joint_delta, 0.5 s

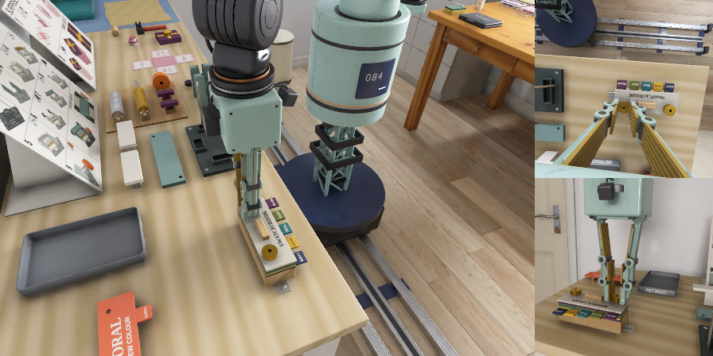R joints 50 45 110 0 25 -135, 507 -557 83, 0 0 -100, 100 -8 0, 25. Torso joints 157. Camera 933 -697 552, -68 28 -68, 38 93 1

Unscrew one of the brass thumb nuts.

R500500500498501167515
